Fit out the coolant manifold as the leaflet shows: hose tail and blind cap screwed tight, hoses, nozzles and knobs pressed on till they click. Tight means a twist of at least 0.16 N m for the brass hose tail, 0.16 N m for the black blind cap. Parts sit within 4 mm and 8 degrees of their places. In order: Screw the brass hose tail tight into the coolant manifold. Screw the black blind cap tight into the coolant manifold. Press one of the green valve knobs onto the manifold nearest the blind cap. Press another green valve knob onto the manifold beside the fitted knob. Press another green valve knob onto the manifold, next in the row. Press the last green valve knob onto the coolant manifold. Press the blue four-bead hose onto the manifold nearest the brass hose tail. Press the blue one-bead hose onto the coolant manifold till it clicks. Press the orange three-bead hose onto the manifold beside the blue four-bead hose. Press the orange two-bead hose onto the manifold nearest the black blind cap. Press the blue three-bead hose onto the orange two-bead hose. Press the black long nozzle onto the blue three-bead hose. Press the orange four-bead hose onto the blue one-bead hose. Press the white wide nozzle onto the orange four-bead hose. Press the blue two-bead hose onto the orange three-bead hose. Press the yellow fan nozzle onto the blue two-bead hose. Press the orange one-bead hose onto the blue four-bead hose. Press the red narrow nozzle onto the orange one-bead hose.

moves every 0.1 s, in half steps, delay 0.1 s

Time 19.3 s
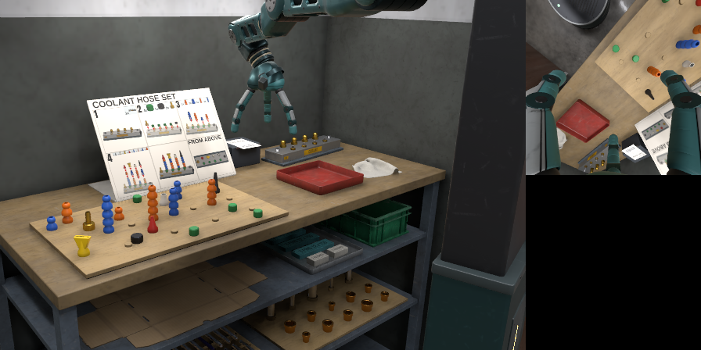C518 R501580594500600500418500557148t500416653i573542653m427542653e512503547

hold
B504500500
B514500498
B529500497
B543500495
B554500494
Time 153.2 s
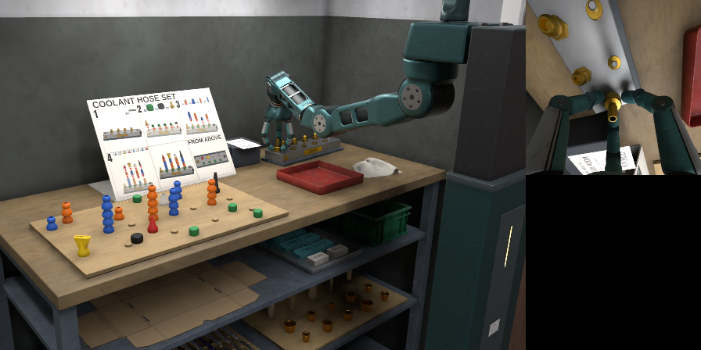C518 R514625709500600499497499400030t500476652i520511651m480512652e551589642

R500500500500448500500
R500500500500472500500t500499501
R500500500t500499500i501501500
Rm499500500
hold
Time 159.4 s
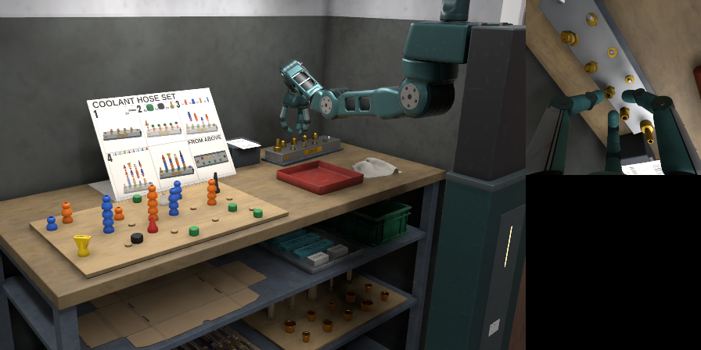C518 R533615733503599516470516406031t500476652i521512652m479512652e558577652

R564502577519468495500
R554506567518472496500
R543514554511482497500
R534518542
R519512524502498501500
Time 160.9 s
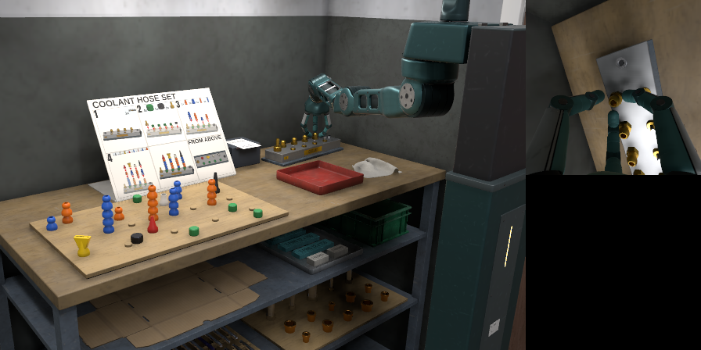C518 R551623755502595530495530405032t500476652i521512653m479512652e571575658

hold
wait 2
Rt500504500i495497500m504498500
hold
Rt500504501i495497500m504498500
Rt500504500i495497499m504497500
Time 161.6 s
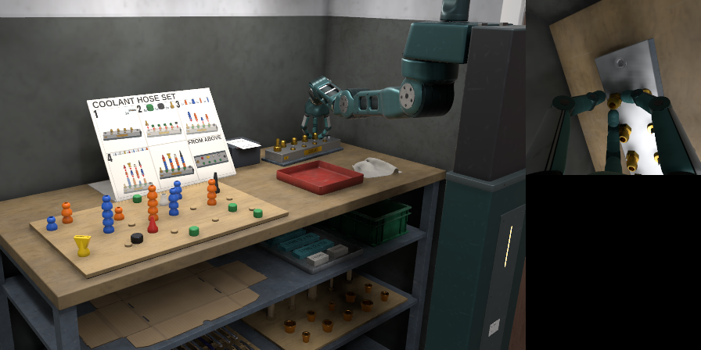C518 R551624755501595531495531405026t500479652i518510653m481511652e571577658

Rt500505500i499500499m504498500
Rt500505500m504497500
Rt500505500m501500500
Rt500505497i491495496m507496496
Rm508496496
Rt500507496i490494496m510494495
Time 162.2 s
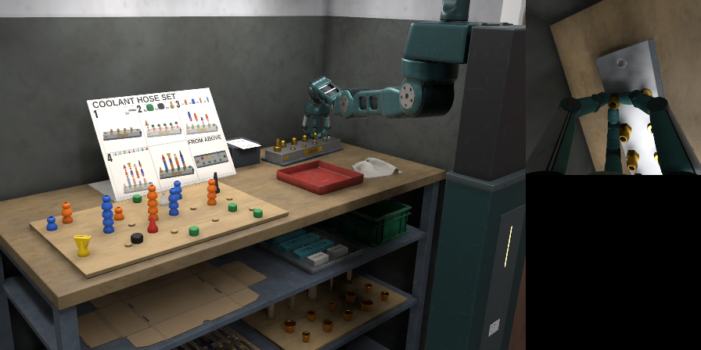C518 R551624755501595531495531405016t500484652i515508652m486508652e571577658

Ri490494496
Rt500509497i489494496m511494495
Rt500509496i488493495m512493494
R499502497t500510495i487493494m513492493
R503504495t500511494i486492492m514492492
R504504493t500512494i485491492m515491492
R506504490t500513493i485491491m516490490
R507504488t500514493i484491491m516490490
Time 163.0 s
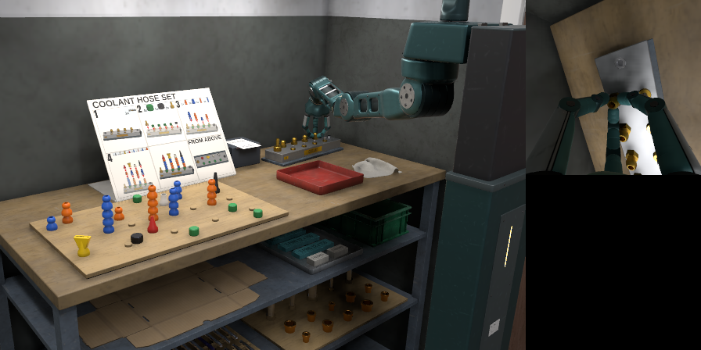C518 R551624755501595532495532405015t500484652i513508652m487508652e572580657

Rt500516492m517489490
R505502491t500518491i484490490m517489489
Rt500519490m518488488
Rt500520490i483489489m519487488
Rt500521489i482488488m519486487
Rt500522488i481488487m520485486
R506502490i480487486m521485485
R507502488t500524487i479486485m522484484
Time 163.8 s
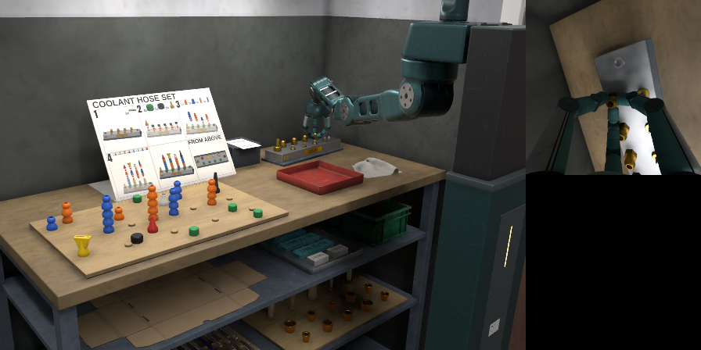C518 R551624754501595532495532405014t500482653i512507652m487507652e572582657

R510502487t500524486i479486485m522483483
Rt500525485i478485484m523482482
Rt500526485i477485483m524482481
Rt500527484i477484482m525481480
Rt500526485i473484479m528484478
Rt500527484i472484478m529483477
Rt500528484i471484477m530483476
R505502491t500529483i471483476m531482475
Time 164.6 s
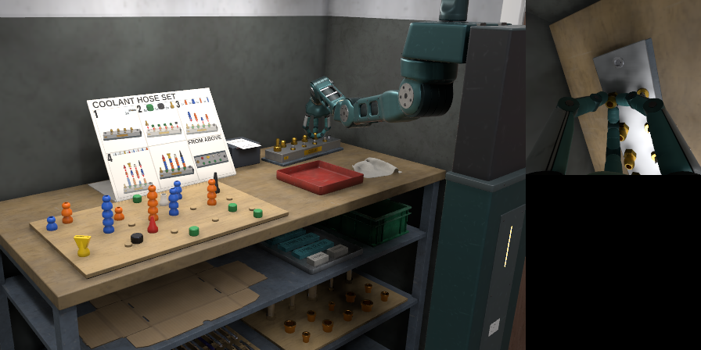C518 R552624754500595532495532405014t500482653i511507651m487507652e572584656

R501502498t500529482i470483475m532482474
R499502502t500530482i469482474m532481473
R497502505
R496502507
hold
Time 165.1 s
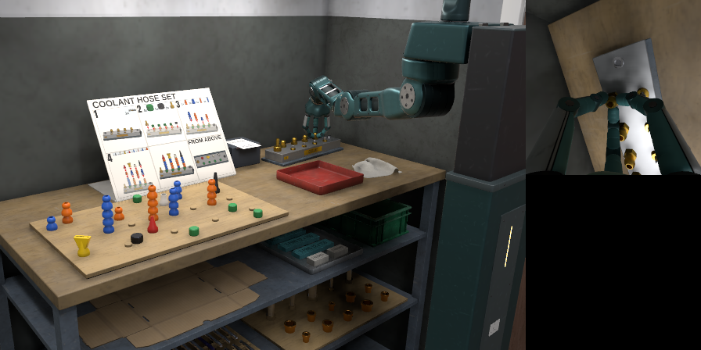C518 R552624754501595530495530405014t500482653i512507652m487507652e572578658

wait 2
Rt500516492i482490489m518490489
Rt500499500i499500500m501500500
Ri501500500m499501500
Rt500498500i501501500m498501500
Rt500498500i501501500m498501500
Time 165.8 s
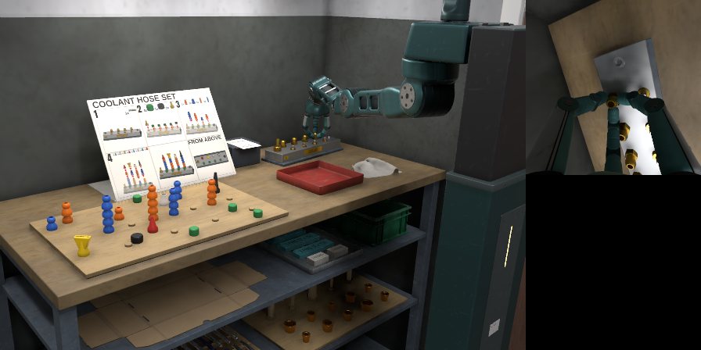C518 R551624754501595531495531405017t500481653i514508652m486508652e571577658

Rt500497500i502501500m498501500
Rt500495500i507504500m494504500
Ri508505500
Ri508505500
Ri503502500
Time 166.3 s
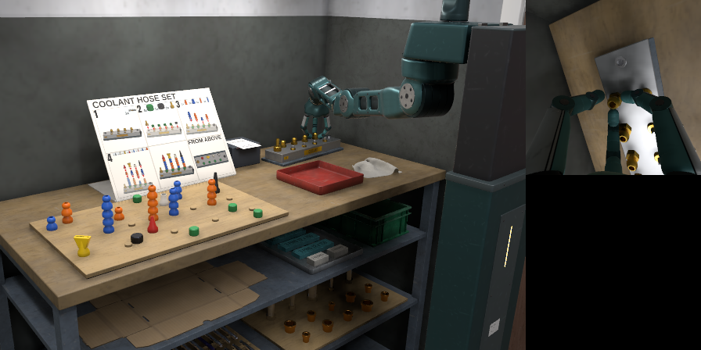C518 R551624755501595531495531405030t500475653i520512652m481511652e571577658

Ri500500501
hold
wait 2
R499468497t500501499
R496436491
R483422470
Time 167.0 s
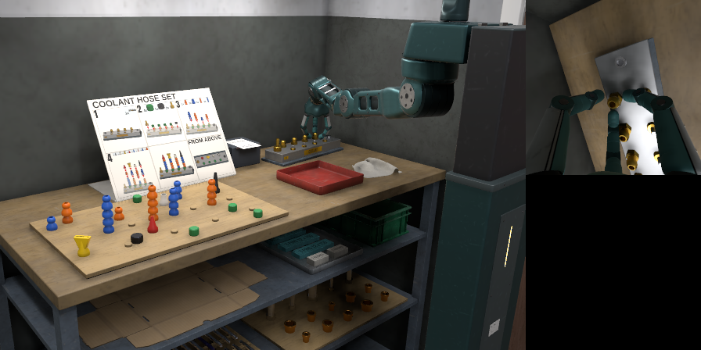C518 R551622755501595531495531405032t500475653i522512653m479512652e571577658

R470430444498498499500
R456452423497488501500
R451476413495478502500
R445496402495476502500
R441500396495478502500
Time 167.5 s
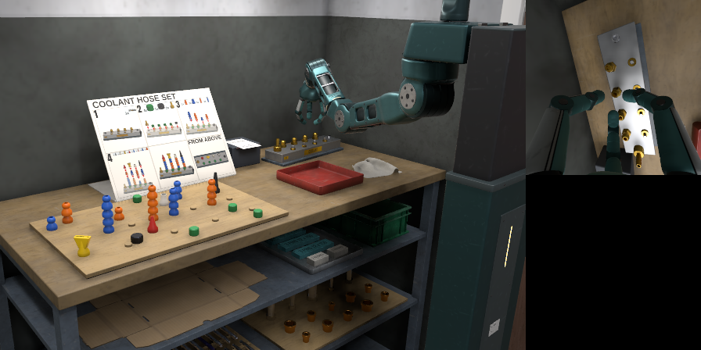C518 R543607740498595530502530405032t500476652i521512653m479512652e567589652

R438502390495478502500
R438502390495478502500
R439502392495480502500
R439502392493480501500
R439502392493480501500
